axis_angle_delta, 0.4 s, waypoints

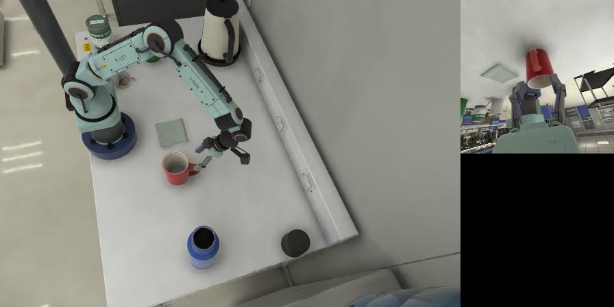R 251 -216 133, -49 17 -86, -33 -94 0, 47. Camera 156 -587 907, 22 41 -88, 95 -30 9

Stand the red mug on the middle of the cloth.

position: -2.0 0.5 -6.5; gripper: 3.0
